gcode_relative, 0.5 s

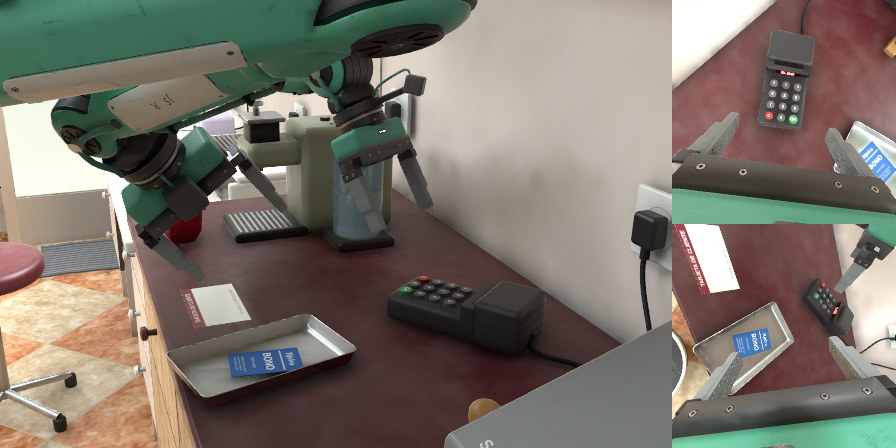R 426 -17 170, 63 19 -76, 78 -11 62, 110. L 673 80 140, 27 -42 -87, -83 -56 1, 110. Camera 266 -812 465, 31 89 -33, 94 -33 0

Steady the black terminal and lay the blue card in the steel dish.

M2
